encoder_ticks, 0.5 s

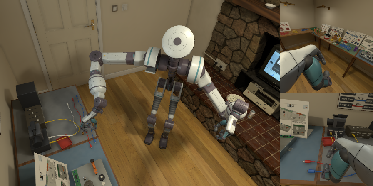R joints 90 81 -85 112 -147 58 -58, 696 -519 851, 36 24 -90, 50 -87 -3, 13, tips 24 34 133, 26 82 136, 9 54 92. L joints 43 45 25 125 67 -97 46, 602 408 1117, 16 -56 -82, -96 -27 0, 14, tips 24 -34 133, 26 -83 135, 8 -54 93. Torso joints 439. Base. Camera 1554 66 2218, -72 -16 -68, -29 96 7
3077,2968,1077,3320,375,2705,1387,13,24,34,133,26,82,136,9,54,92,2532,2554,2335,3471,2810,948,2574,14,24,-34,133,26,-83,135,8,-54,93,439,0,0,2048

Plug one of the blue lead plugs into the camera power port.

3051,2987,1065,3332,343,2570,1306,13,24,34,133,26,82,136,9,54,92,2532,2555,2334,3471,2810,948,2574,14,24,-34,133,26,-83,135,8,-54,93,439,0,0,2048
